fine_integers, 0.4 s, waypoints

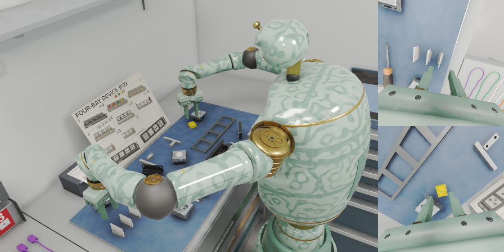R 592 -216 75, 0 -1 -100, 58 82 -1, 38. L 501 445 128, 0 -1 -100, 1 100 -1, 38. Base. Camera -121 884 904, 46 -69 -56, -86 -51 -8
59227,-21551,7534,9541,29889,-168,3773,50054,44500,12811,104,31377,-114,3773,0,0,0

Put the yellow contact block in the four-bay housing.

59265,-21399,3175,9548,29890,-174,3773,50058,44502,12795,104,31382,-114,3773,7,1,-1
